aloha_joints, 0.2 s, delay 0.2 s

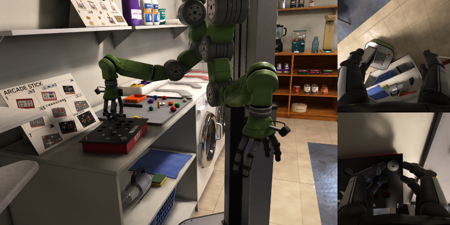R joints 2 -17 61 62 130 134 -114, 479 -214 71, 0 -1 -100, -48 -88 0, 32, tips 18 -24 146, 18 24 146, -18 23 146, -18 -23 146. L joints 89 -34 36 113 112 157 -134, 86 439 75, 0 0 -100, 92 39 0, 126, tips 18 74 147, 18 -74 147, -18 -74 147, -18 74 147. Torso joints 805. Base. Camera 498 1123 477, -20 -93 -29, -97 23 -5
[1.551, -0.586, 0.636, 1.977, 1.953, 2.745, -2.343, 1.00, 0.018, 0.074, 0.147, 0.018, -0.074, 0.147, -0.018, -0.074, 0.147, -0.018, 0.074, 0.147, 0.039, -0.288, 1.060, 1.077, 2.266, 2.343, -1.986, 0.26, 0.018, -0.024, 0.146, 0.018, 0.024, 0.146, -0.018, 0.023, 0.146, -0.018, -0.023, 0.146, 0.805, 0.000, 0.000, 0.000]

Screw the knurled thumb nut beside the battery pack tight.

[1.551, -0.586, 0.637, 1.977, 1.953, 2.745, -2.343, 1.00, 0.018, 0.074, 0.147, 0.018, -0.074, 0.147, -0.018, -0.074, 0.147, -0.018, 0.074, 0.147, 0.052, -0.314, 1.110, 1.037, 2.286, 2.314, -2.294, 0.26, 0.018, -0.024, 0.146, 0.018, 0.024, 0.146, -0.018, 0.024, 0.146, -0.018, -0.023, 0.146, 0.804, 0.000, 0.000, 0.000]
